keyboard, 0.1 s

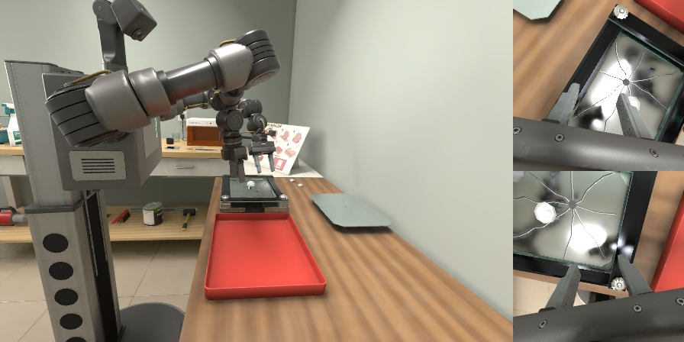R -58 252 851, 15 98 9, 50 1 -87, 54. L 50 256 992, 22 87 -45, -90 0 -43, 54. Base. Camera 366, 1 26 97, 100 -4 0

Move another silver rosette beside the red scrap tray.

R> a9 f9 s12 k1 e6 j2 L> a6 f8 s3
